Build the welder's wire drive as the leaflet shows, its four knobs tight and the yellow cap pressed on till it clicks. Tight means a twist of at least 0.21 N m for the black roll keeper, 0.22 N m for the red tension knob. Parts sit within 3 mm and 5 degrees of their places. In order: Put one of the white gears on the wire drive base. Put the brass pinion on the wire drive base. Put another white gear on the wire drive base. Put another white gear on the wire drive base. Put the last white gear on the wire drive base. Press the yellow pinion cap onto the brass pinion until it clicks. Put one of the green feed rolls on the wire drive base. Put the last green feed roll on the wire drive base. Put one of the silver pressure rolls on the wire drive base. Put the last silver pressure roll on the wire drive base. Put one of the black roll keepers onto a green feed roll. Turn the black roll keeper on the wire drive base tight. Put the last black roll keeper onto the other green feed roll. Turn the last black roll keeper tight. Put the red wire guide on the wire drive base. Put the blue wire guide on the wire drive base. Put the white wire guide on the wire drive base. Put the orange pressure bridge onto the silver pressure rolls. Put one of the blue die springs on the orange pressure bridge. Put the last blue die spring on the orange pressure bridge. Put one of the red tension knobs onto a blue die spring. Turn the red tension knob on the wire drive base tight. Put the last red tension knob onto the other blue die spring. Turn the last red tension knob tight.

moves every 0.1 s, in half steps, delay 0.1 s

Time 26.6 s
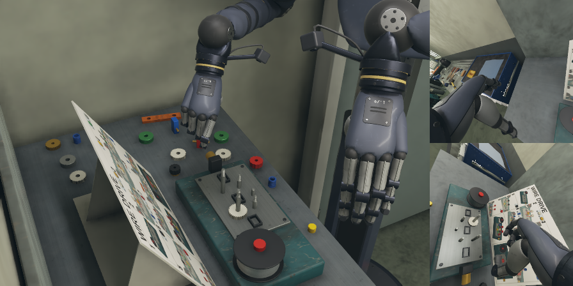C538 R496672470490599501482499402030t516516609i516577608m506543574r490540566l478540559e539634562 L550628385500600500526500597096t515512623i521394624m504394625r487393622l472396602e635574389

R437502557504538509500t500505499i501494498m500500497r500500497l501500498
R433504554503538507500t500500499i500501500m501500500r500501500l501499500
R431506553503538507500m500500501r500500501
R427510550506538509500
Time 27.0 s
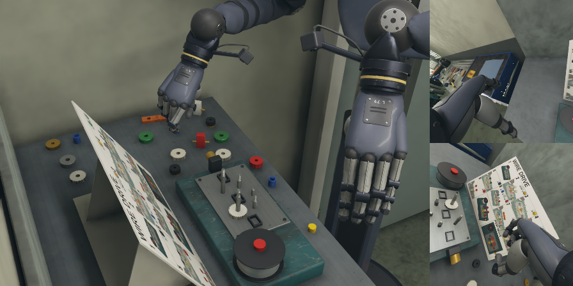C538 R482673482485599507456499410026t516518608i516575607m506543573r490540565l479539559e547633563 L550628385500600500526500597096t515512623i521394624m504394625r487393622l472396602e635574389

R425512551506538509500
R420514549505538507500
R418516547507538506500
R414518544507538508500e473540459
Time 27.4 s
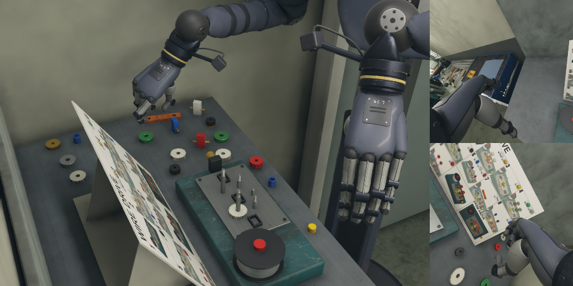C538 R465676493484598514432499426029t516516607i516577608m506543574r490540566l479539559e547637558 L550628385500600500526500597096t515512623i521394624m504394625r487393622l472396602e635574389

R412522543507538508500
R409526542509538505500e449526469
R407528541509538505500e434514479
R401530539509538505500e432516469
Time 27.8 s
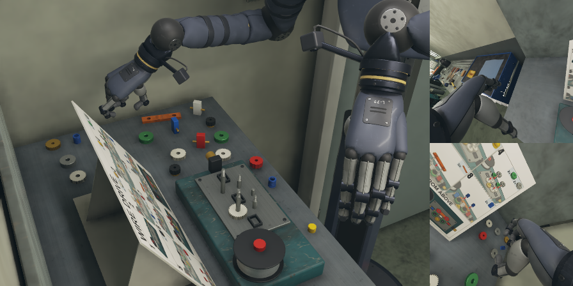C538 R446681502485596524415500448029t516516607i516577608m506543574r490540566l479539559e539644551 L550628385500600500526500597096t515512623i521394624m504394625r487393622l472396602e635574389

R399534538508538503500
R399538533508536503500
R400544531508536503500
R400546529508534503500
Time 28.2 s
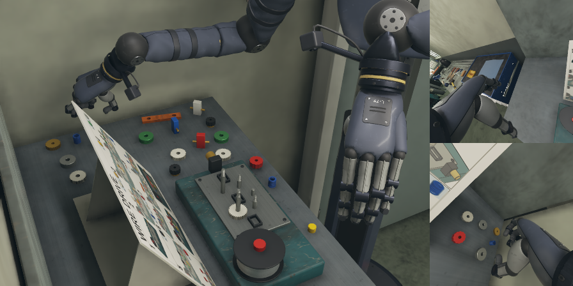C538 R425689511491594532404500473029t516516607i516577608m506543574r490540566l479539559e524648542 L550628385500600500526500597096t515512623i521394624m504394625r487393622l472396602e635574389

R401550526510532503500
R406552524510530503500
R415554518507526502500
R430552514505520502500
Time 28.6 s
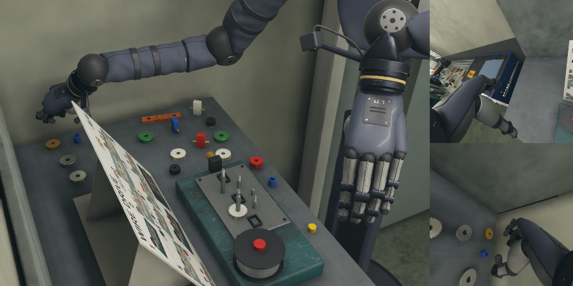C538 R407698516498593538400500495029t516516607i516577608m506543574r490540566l479539559e507649528 L550628385500600500526500597096t515512623i521394624m504394625r487393622l472396602e635574389

R448546510505514502500
R470536505503508501500
R486526501501504502500
R494514500
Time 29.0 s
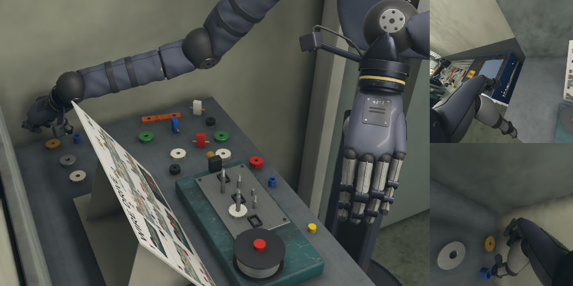C538 R396709519503592540400500507029t516516607i516577608m506543574r490540566l479539559e495645517 L550628385500600500526500597096t515512623i521394624m504394625r487393622l472396602e635574389

hold
hold
hold
R502512499
R503526501
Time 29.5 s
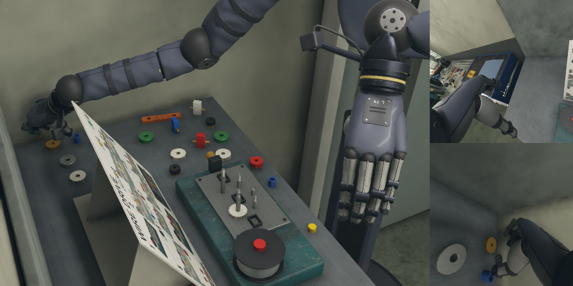C538 R395710519502592540400500507029t516516607i516577608m506543574r490540566l479539559e494645516 L550628385500600500526500597096t515512623i521394624m504394625r487393622l472396602e635574389

R503532501
R501530502t500502499i500497500
R501526502502500499500
R502520499i500498500
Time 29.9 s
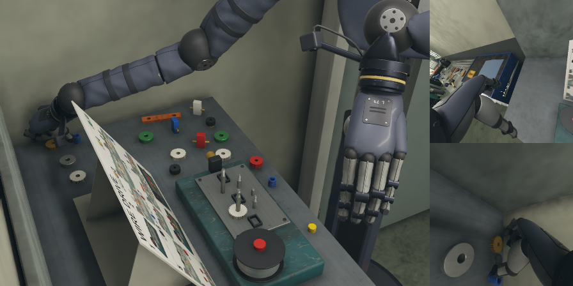C538 R395716519502591540400500507028t516517607i516577608m506543574r490540566l479539559e493645514 L550628385500600500526500597096t515512623i521394624m504394625r487393622l472396602e635574389

Rt500503500i500498500
Rt501500500i500500501
hold
R501504502t501503500i501495500
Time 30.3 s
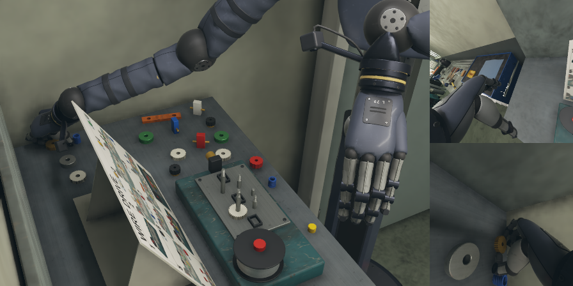C538 R395718519503591541400500507024t516519606i516574607m506543574r490540566l479539559e492644512 L550628385500600500526500597096t515512623i521394624m504394625r487393622l472396602e635574389

hold
Ri501495500
Rt499497500
Rt500501500i500498500m500500499
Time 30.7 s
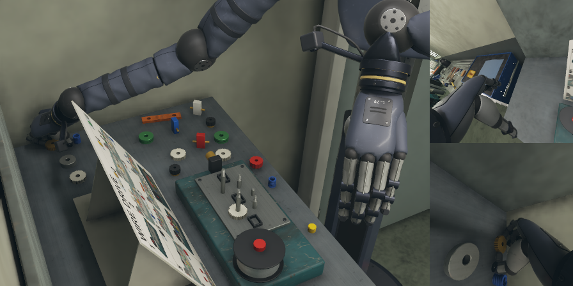C538 R395718519502591541400499507021t517521606i517571607m506543574r490540566l479539559e492644512 L550628385500600500526500597096t515512623i521394624m504394625r487393622l472396602e635574389

Rt500505499i501495498m500500497r500500497l500501498
Rt501508498i501492497l501500497
Rm500500497r500500497l501500497
Rt501508498i501492498m500500497r500500497l501500497
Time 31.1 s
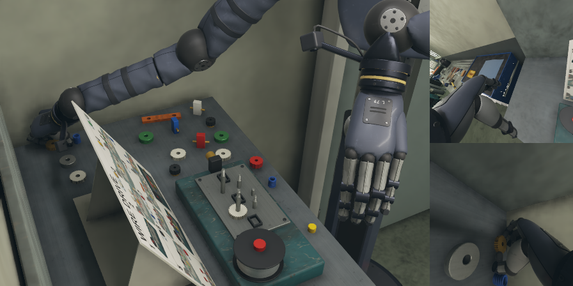C538 R395718519503591541400500507019t516522606i517569606m506543572r490540564l479539558e492644512 L550628385500600500526500597096t515512623i521394624m504394625r487393622l472396602e635574389

Rm500500497r500500497
Ri501492498m501500497r500500497l500500498
Rm501500497r500500497l500500498
hold
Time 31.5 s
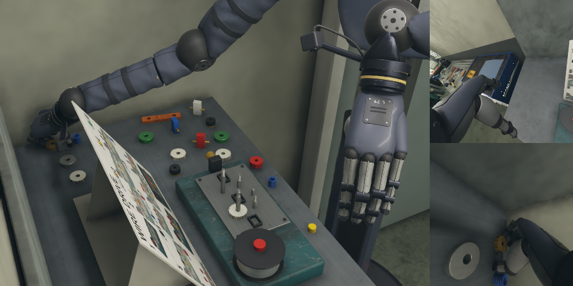C538 R395718519503591541400500507018t516523606i517569606m506543568r490540560l479539555e492644512 L550628385500600500526500597096t515512623i521394624m504394625r487393622l472396602e635574389

R500490500m500500497r500501498l500501498
R500472500
R506454500500498500500
R521444498500494500500m500501498r499501499l500501499
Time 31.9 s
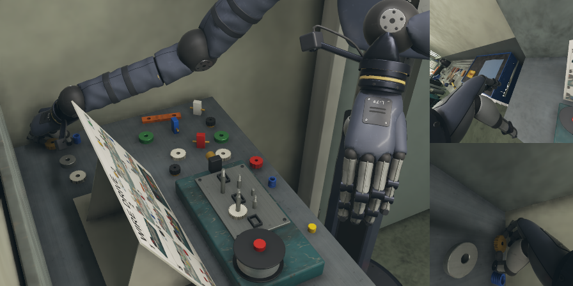C538 R395716519503591541400500507018t517523606i517569607m507543565r490541558l479540552e493645514 L550628385500600500526500597096t515512623i521394624m504394625r487393622l472396602e635574389

R543440496500486500500
R569440490500478500500
R588444484500472500500r500501499l500501499
R600450480499468498500e591508578
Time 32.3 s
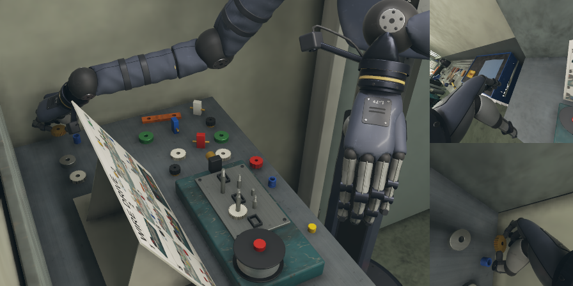C538 R404704518498591541400500497018t517524606i517569607m507544563r490541557l478541551e504649524 L550628385500600500526500597096t515512623i521394624m504394625r487393622l472396602e635574389

R605458478499466498500e591498578
R609464476499464498500
R608468475499462498500
R605470472500460500500e573460577
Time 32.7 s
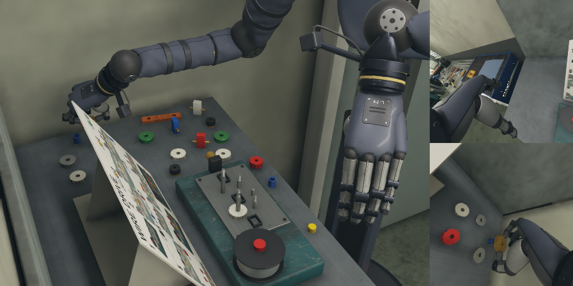C538 R425695513488591539404499473018t517524606i517569607m507544563r490542556l478542551e524649540 L550628385500600500526500597096t515512623i521394624m504394625r487393622l472396602e635574389

R604476470500460500500e558444582
R602480469499460498500e554444571
R599484467499460498500e555450553
R596486466499460498500
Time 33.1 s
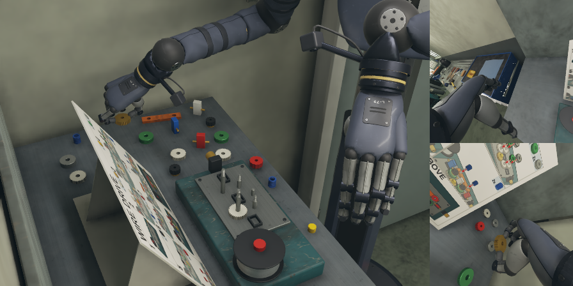C538 R447689507477591535416500446018t517524606i517569607m507544563r490542556l478542551e538640556 L550628385500600500526500597096t515512623i521394624m504394625r487393622l472396602e635574389

R594488465499460498500
R590490462499460498500
R588494461499462498500
R584496463499462498500
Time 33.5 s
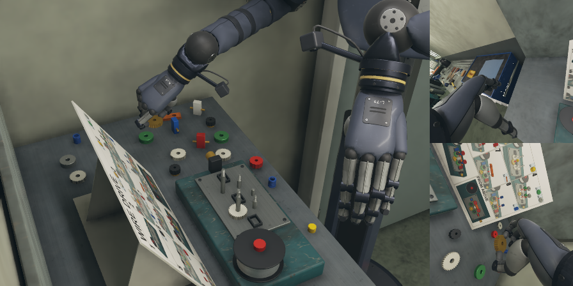C538 R467686499469591527435500424018t517524606i517569607m507544563r490542556l478542551e549630565 L550628385500600500526500597096t515512623i521394624m504394625r487393622l472396602e635574389

R582498461499460498500
R579498460499460498500
R576500457499460498500
R573502456497460499500
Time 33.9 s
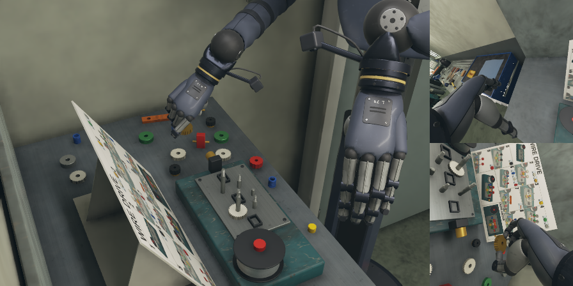C538 R482685492463591519455501410018t517524606i517569607m507544563r490542556l478542551e553621570 L550628385500600500526500597096t515512623i521394624m504394625r487393622l472396602e635574389

R569504456498460501500
R566506455500460500500e477492507
R564508455499460498500e469498504
R563510452499460498500e453504501
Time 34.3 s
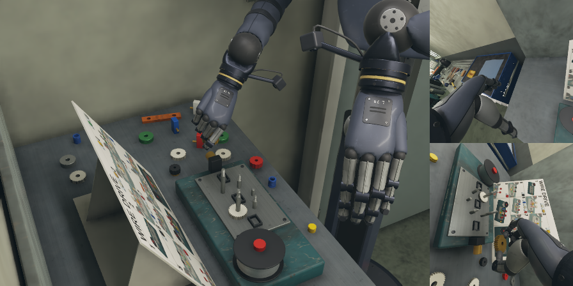C538 R499686481459591506487500401018t517524606i517569607m507544563r490542556l478542551e550617572 L550628385500600500526500597096t515512623i521394624m504394625r487393622l472396602e635574389

R558512451499460498500e441510497
R554516451499460498500e435520489
R551520450499462498500e431526482
R547524449500464500500
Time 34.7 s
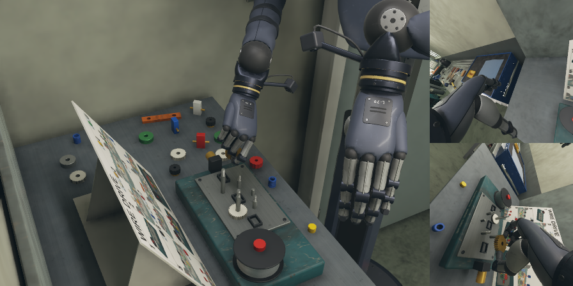C538 R512688471459591493516500401018t517524606i517569607m507544563r490542556l478542551e539620572 L550628385500600500526500597096t515512623i521394624m504394625r487393622l472396602e635575389

R537528453500468500500
R528532461501472497500
R519532471499480498500
R511528485499488498500
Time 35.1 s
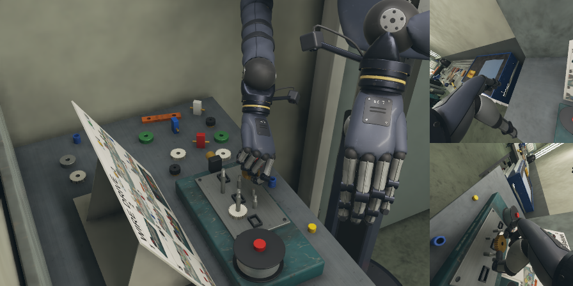C538 R520694461462591485539501408018t517524606i517569607m507544563r490542556l478542551e526627565 L550628385500600500526500597096t515512623i521394624m504394625r487393622l472396602e635574389

R506520493
hold
hold
hold
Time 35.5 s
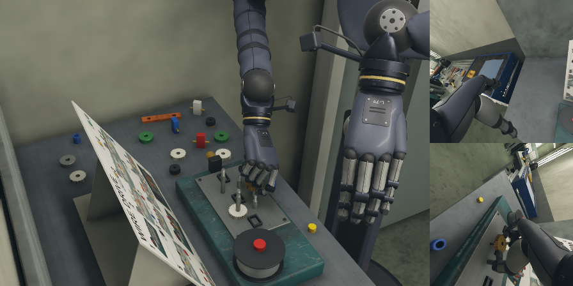C538 R521699458463591482544500410018t517524606i517569607m507544563r490542556l478542551e523629563 L550628385500600500526500597096t515512623i521394624m504394625r487393622l472396602e635574389

hold
R498500501
R497504499
R497508499
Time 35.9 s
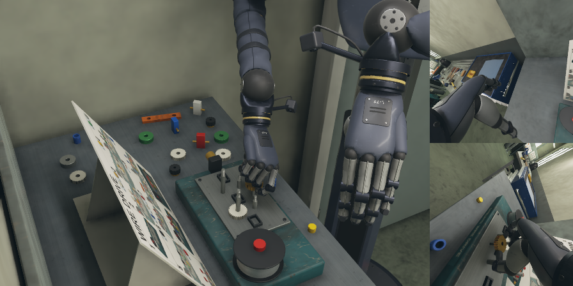C538 R521699458464591482544500410018t517524606i517569607m507544563r490542556l478542551e523629563 L550628385500600500526500597096t515512623i521394624m504394625r487393622l472396602e635574389

R499508498
R500508500
R500510500
R500510500
